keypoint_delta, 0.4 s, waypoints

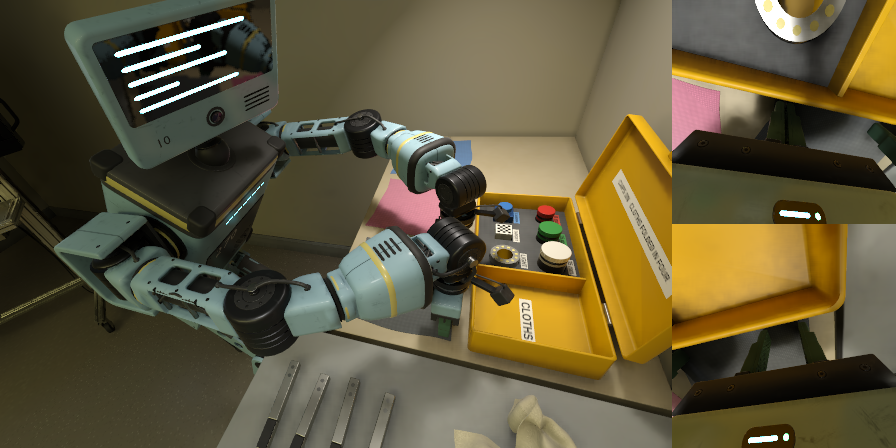R 124 584 365, -1 100 0, -36 -1 -93, 40. L 182 584 519, 0 100 0, -33 0 -94, 2. Base. Camera 1397, -11 63 77, 99 16 0

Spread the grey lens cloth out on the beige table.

R502503503494500489501500507 L501502500500500504497500496 B500500500
